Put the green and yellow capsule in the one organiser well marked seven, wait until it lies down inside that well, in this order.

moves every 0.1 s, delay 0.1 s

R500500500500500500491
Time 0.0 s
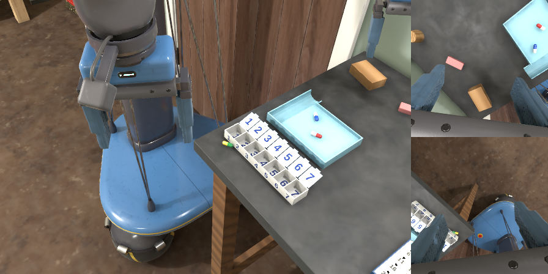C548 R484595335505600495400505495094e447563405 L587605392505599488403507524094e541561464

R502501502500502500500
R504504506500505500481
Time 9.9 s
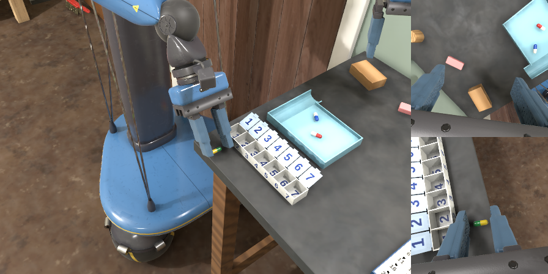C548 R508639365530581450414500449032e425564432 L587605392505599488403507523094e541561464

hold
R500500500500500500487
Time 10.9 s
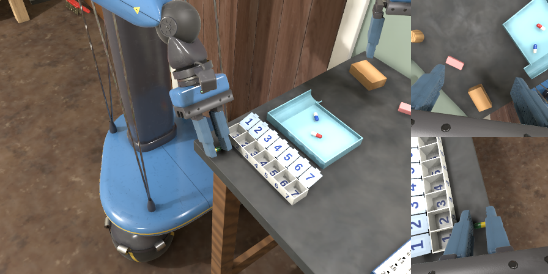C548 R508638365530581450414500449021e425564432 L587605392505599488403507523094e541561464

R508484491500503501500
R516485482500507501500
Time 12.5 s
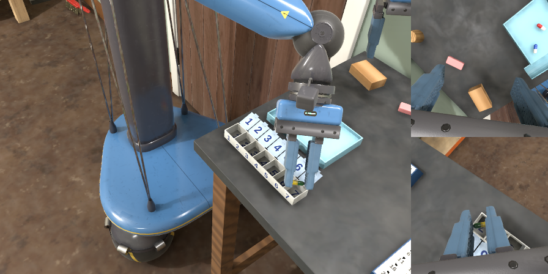C548 R539631341491576436401500515021e477555408 L587605392505599488403507523094e541561464

hold
R500503500
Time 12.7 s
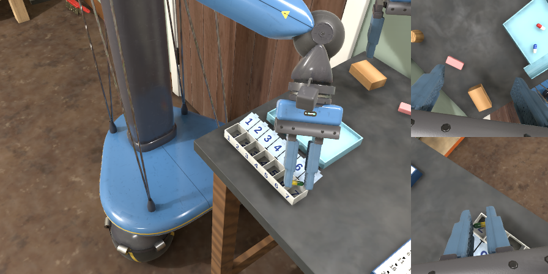C548 R539631341490576436401500515021e477555408 L587605392505599488403507523094e541561464

R500506501
R500505501
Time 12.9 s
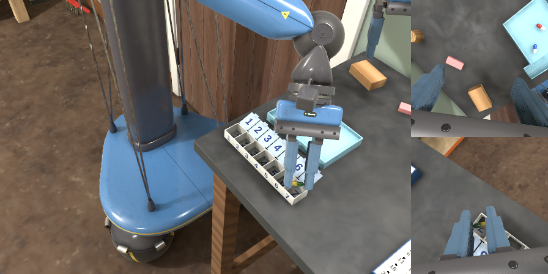C548 R539632341490576436401500515021e478554408 L587605392505599488403507523094e541561464

R500503500500500500508
R500502500
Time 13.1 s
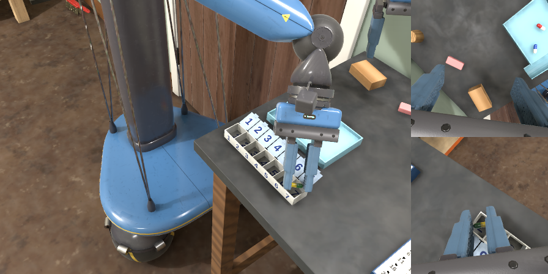C548 R539633341490576436401500515021e478554407 L587605392505599488403507523094e541561464

hold
hold
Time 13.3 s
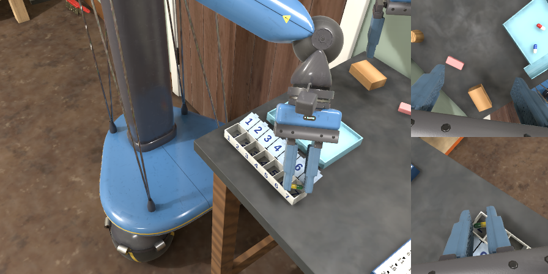C548 R539633341490576436401500515029e479554407 L587605392505599488403507523094e541561464

hold
hold
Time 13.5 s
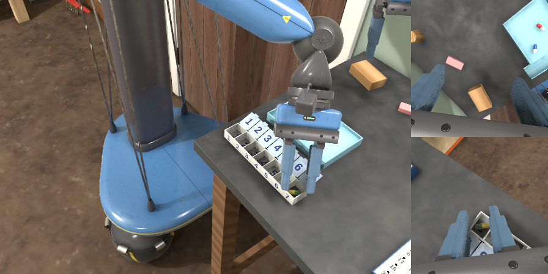C548 R539633341490576436401500515029e479554407 L587605392505599488403507523094e541561464

hold
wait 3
R500489502
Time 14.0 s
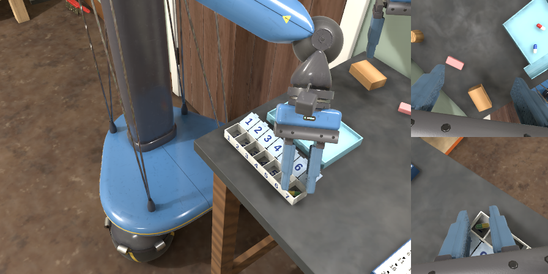C548 R539633341490576436401500515029e479554407 L587605392505599488403507523094e541561464

R500477505500500500515
R501467509
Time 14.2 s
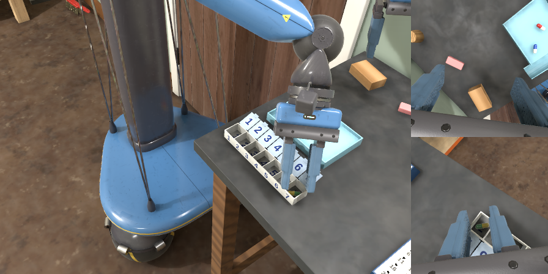C548 R539632342490576436401500515029e478554408 L587605392505599488403507523094e541561464

R502461512500500500540
R502460515
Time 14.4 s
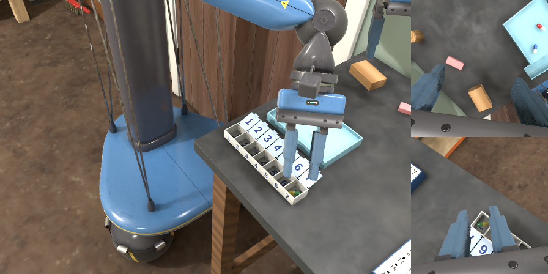C548 R540625343491577436401500515029e474556410 L587605392505599489403507523094e541561464

R502464516500500500540
R502473513500500500540
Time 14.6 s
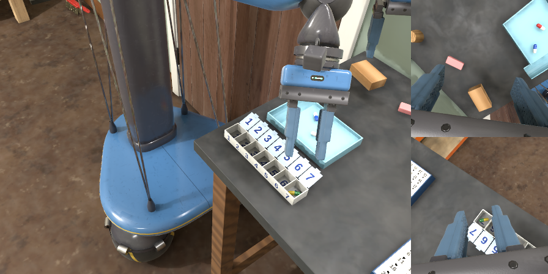C548 R540614348491577436401500514050e471558413 L587605392505599488403507523094e541561464

R502482509500500501537
R500491504
